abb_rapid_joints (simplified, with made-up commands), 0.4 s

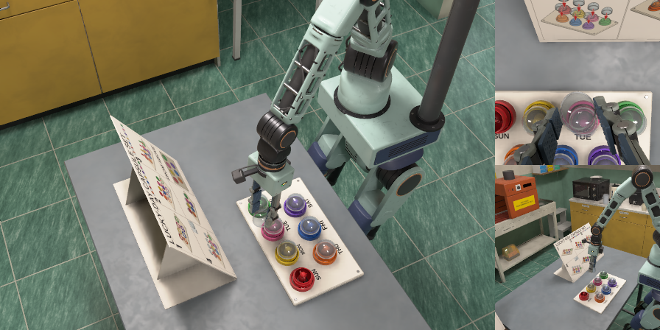R joints -37 22 -14 129 10 24 0, 399 156 933, 12 3 -99, 26 -97 1, 43. Torso joints 398. Base. Camera 786 894 2160, -27 -57 -78, -90 43 0
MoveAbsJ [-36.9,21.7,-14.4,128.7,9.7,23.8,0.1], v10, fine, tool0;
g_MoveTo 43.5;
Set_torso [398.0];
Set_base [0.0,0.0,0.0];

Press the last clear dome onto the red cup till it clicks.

MoveAbsJ [-52.3,27.4,-14.6,122.6,8.8,24.7,16.7], v300, fine, tool0;
g_MoveTo 34.8;
Set_base [-0.1,0.0,0.0];
